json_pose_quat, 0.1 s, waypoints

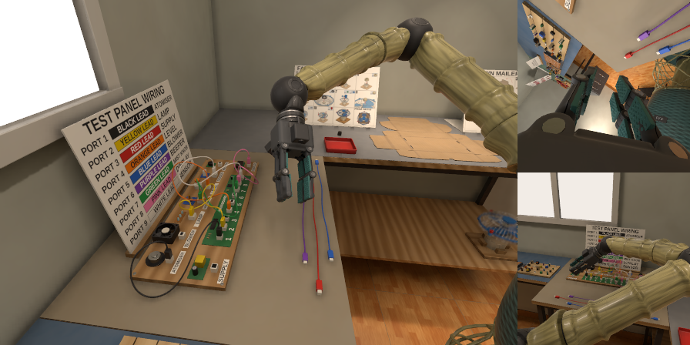R 602 -132 160, -15 76 -64, -90 -37 -23, 34. Camera 600 305 462, 15 -85 -51, -98 -17 0
{"arm": {"position": [0.602, -0.132, 0.160], "rotation": [0.318, -0.777, 0.463, 0.285], "gripper": 0.034}}

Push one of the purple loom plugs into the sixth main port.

{"arm": {"position": [0.572, -0.137, 0.130], "rotation": [0.377, -0.625, 0.555, 0.398]}}
